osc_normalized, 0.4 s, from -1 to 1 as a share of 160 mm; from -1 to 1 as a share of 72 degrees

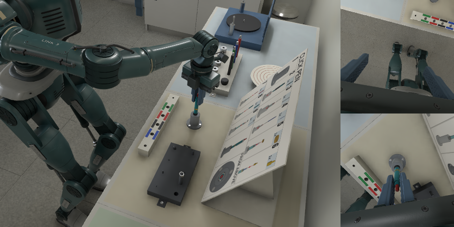R 536 46 117, 0 1 -100, 93 -36 -1, 12. L 305 178 337, 0 0 -100, 0 -100 0, 110. Base. Camera 696 -703 803, -22 67 -70, 94 35 4

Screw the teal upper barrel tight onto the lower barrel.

[0.003, 0.003, 0.000, 0.000, -0.005, 0.487, 0.51, 0.000, 0.000, 0.000, 0.000, 0.000, 0.000, -1.00, 0.000, 0.000, 0.000]
